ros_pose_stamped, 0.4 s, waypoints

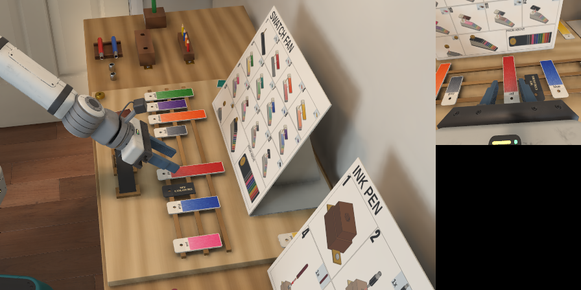R 658 -8 60, 75 21 -63, 27 -96 -1, 45. Camera 861 -1154 1003, -7 79 -61, 100 9 0
pose: {position: {x: 0.6581, y: -0.0079, z: 0.0604}, orientation: {x: -0.894, y: -0.120, z: -0.427, w: 0.061}}
gripper: {position: 0.0445}

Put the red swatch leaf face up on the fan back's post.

pose: {position: {x: 0.6581, y: -0.0120, z: 0.0334}, orientation: {x: -0.898, y: -0.126, z: -0.418, w: 0.060}}
